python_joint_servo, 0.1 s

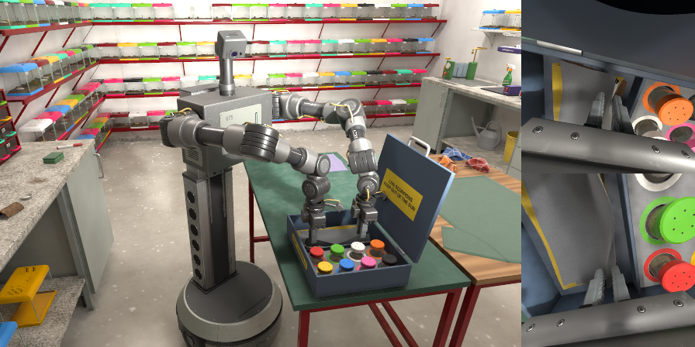R joints 98 -3 -121 85 -59 10 124, 516 -14 60, 0 0 -100, 82 -57 0, 14. L joints 96 6 -126 66 -59 20 -151, 622 138 60, 0 0 -100, 82 -57 0, 15. Torso joints 714. Base. Camera 1127 -884 799, -64 64 -42, 71 71 0
right.servo_j([1.709, -0.055, -2.112, 1.483, -1.034, 0.182, 2.157])
right.gripper.move(0.014)
left.servo_j([1.682, 0.103, -2.203, 1.154, -1.032, 0.342, -2.642])
left.gripper.move(0.015)
torso.move(0.714)
base.move(0.000, 0.000, 0.000)

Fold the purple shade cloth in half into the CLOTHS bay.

right.servo_j([1.709, -0.054, -2.113, 1.477, -1.033, 0.185, 2.150])
left.servo_j([1.682, 0.097, -2.205, 1.141, -1.033, 0.350, -2.647])
